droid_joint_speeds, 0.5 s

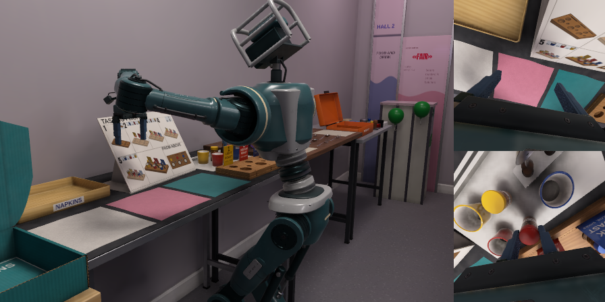R joints 106 70 -110 110 -87 83 68, 416 -343 924, 0 0 -100, -50 -87 0, 37. L joints 110 55 -97 101 -76 98 -133, 452 268 1044, 0 0 -100, 0 -100 0, 110. Torso joints 365. Base. Camera -527 1252 1263, 50 -84 -19, -86 -52 0

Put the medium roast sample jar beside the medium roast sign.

[0.24, -0.01, 0.11, -0.03, 0.19, 0.29, -0.02, 0.70, 0.00, 0.00, 0.00, 0.00, 0.00, 0.00, 0.00, 0.00, 0.000, 0.000, 0.000, 0.000]
